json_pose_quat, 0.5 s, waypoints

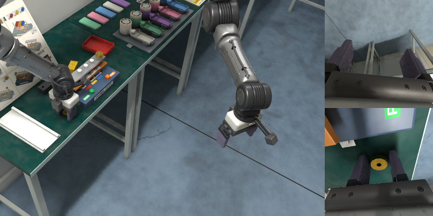R 68 -286 15, 0 0 -100, 86 51 0, 40. L 512 105 212, 0 0 -100, 0 -100 0, 94. Base. Camera 906 -474 1022, -53 39 -75, 48 87 12
{"right": {"position": [0.068, -0.286, 0.015], "rotation": [0.001, -0.494, -0.870, -0.001], "gripper": 0.040}, "left": {"position": [0.512, 0.105, 0.212], "rotation": [0.000, 1.000, 0.000, 0.000], "gripper": 0.094}, "base": [0.000, 0.000, 0.000]}

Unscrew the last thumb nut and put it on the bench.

{"right": {"position": [0.055, -0.269, 0.107], "rotation": [0.000, -0.679, -0.734, -0.001]}}
